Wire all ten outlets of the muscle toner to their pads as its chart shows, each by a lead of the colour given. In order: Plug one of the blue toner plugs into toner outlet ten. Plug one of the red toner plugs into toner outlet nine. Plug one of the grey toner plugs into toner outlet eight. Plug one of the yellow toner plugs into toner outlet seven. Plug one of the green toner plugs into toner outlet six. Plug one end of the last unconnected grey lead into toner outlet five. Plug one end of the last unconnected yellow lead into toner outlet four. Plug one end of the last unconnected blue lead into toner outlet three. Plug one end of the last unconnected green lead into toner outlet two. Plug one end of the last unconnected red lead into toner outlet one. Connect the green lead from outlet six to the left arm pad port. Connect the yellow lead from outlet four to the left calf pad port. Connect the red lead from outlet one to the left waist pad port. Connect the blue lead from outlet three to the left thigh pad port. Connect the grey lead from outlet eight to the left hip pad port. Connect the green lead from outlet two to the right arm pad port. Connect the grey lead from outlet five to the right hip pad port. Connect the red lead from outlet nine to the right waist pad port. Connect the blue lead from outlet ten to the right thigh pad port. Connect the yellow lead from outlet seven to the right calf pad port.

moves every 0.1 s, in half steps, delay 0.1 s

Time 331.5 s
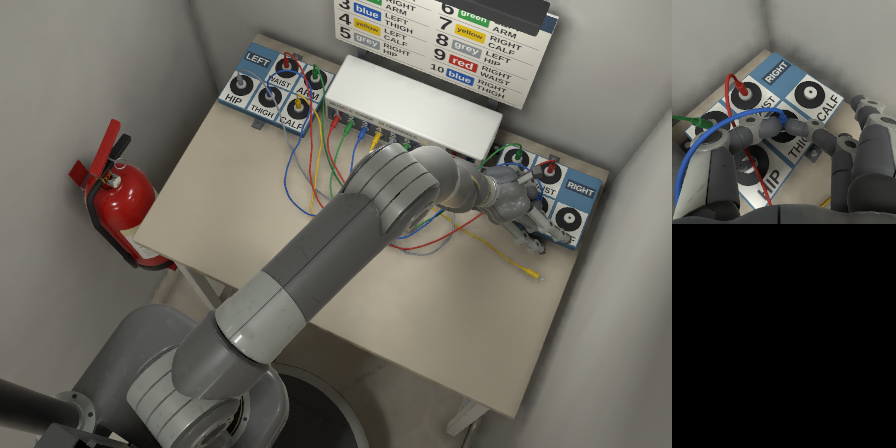C569 R599857396570569518521504402004t500484659i530597675m500511661r470596675e518725344

Rt500495500i500525483m500507499r500521487
Rt500494500m500508500r500514490
Ri500510492r500509493
R506498502t500496500
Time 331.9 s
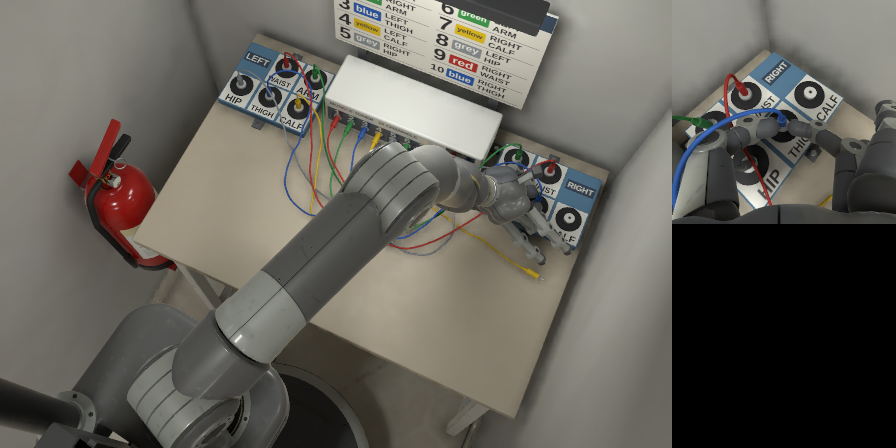C569 R599857396570569518521504402012t500481658i530621660m500516660r470619662e518724344

R510496503496500502500m500501500
R512496502
R509496502496500502500t500505500m500496500
R507498501t500506500m500495500
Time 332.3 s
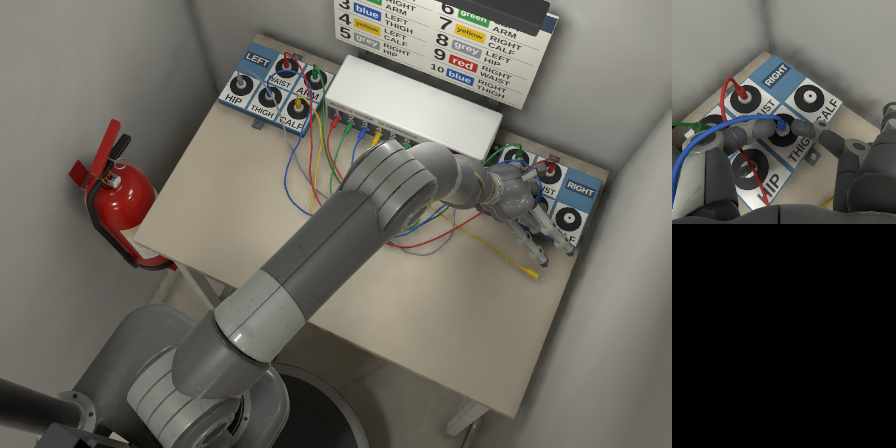C569 R601856396570570517521502402018t500478658i530624657m500519660r470625657e517725345

R503500503m500495500
Rt500504500m500495500
R498502499t500498500m500498500
Rt500505497i500497503m500490495r500498501
